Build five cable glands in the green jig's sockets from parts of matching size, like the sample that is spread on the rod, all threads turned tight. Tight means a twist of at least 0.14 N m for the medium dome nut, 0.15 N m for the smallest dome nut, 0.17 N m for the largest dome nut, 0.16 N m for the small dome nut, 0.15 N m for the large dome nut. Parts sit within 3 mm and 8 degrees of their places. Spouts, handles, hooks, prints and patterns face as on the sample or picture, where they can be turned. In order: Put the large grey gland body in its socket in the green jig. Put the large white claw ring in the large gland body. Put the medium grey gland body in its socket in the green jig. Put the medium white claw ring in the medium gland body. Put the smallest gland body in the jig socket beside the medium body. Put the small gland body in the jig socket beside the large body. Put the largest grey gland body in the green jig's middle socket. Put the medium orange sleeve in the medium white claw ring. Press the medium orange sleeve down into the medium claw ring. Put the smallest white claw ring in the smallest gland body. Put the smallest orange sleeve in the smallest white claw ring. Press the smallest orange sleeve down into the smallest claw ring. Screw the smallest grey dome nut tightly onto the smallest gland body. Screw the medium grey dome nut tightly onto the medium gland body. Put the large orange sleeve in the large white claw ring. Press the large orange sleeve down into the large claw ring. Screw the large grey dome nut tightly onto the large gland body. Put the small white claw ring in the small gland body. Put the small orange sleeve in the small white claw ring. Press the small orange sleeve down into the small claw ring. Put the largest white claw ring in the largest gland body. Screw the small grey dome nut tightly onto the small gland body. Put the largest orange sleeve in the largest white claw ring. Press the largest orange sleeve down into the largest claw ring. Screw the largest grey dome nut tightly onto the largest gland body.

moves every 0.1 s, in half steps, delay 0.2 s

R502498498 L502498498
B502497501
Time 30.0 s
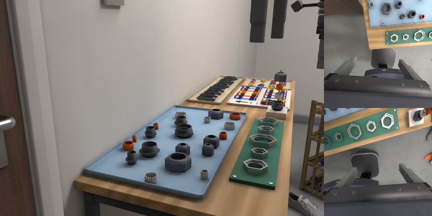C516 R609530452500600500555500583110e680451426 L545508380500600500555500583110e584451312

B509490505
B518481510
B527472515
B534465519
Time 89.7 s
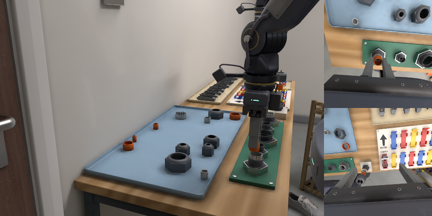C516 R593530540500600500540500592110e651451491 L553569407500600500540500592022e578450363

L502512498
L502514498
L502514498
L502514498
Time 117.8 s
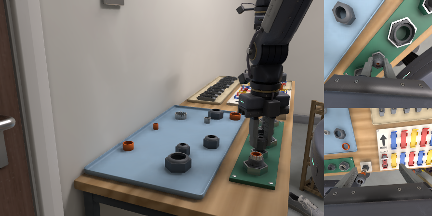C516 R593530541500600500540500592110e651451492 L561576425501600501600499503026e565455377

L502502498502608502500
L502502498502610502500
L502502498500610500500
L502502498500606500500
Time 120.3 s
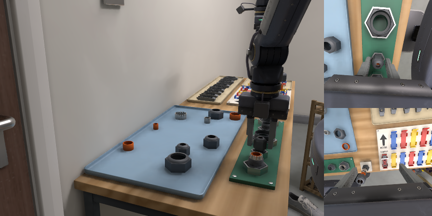C516 R593530541500600500540500592110e652451491 L561576425501600501597500477038e564456376

L500500498500394498500
L502500498500392498500
L502500500498392500500
L502498500498392500500
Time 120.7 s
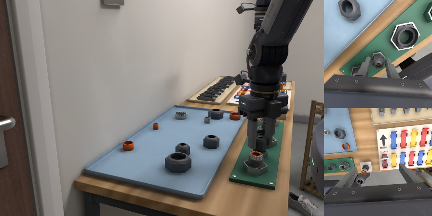C516 R593530541500600500540500592110e652451491 L561576425501600501584498554038e569454379

L502498498500396498500
L502498498500394498500
L502500498500394498500
L500500498498392500500e523496517
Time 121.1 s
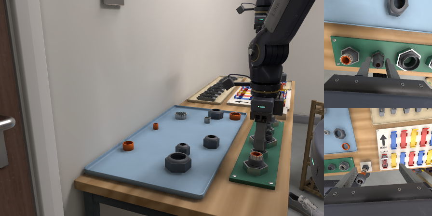C516 R593530541500600500540500592110e652451491 L561576425501600501520499598038e575452384

L500498498498392500500
L502498498500394498500
L502500498500396498500
L502500498498392500500
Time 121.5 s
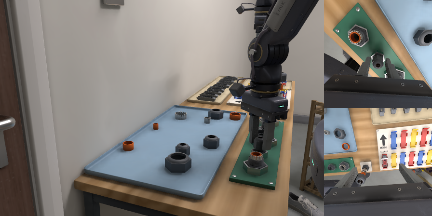C516 R593530541500600500540500592110e652452491 L561576425501600501443500582038e580451387

L500498500498394500500
L502498498500394500500
L502500498500400500481
L502500498500436500500
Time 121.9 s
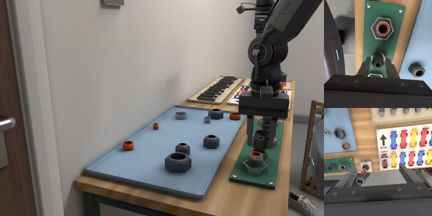C516 R593530541500600500540500592110e652452491 L561576425501600501401501516038e588451393

L500498498500474500500
hold
hold
L502500498
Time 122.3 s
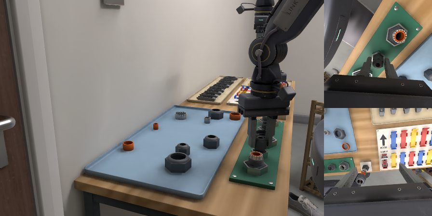C516 R593530541500600500540500592110e652452491 L561576425501600501401501487027e590451395

hold
hold
L502500498500500500490
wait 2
L502500498502544500500
L502500498502590500500
L502500498502606500500
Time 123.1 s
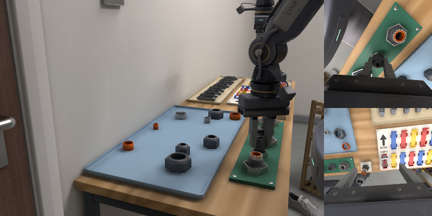C516 R593530541500600500540500592110e652452491 L561576425501600501400501500026e589451394

L502500498500608500500
L502500498500606502500
L502500498502606500500
L502500498502606500500
